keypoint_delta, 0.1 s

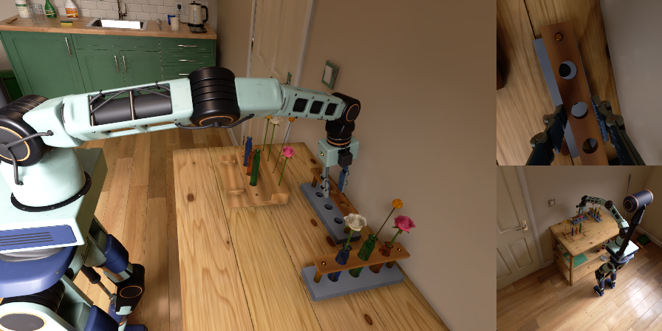R 319 537 660, 21 98 6, 94 -22 26, 42. Base. Camera 1491, 5 58 81, 100 -9 0

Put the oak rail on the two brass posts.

R500502500508498502493502498 B500500500
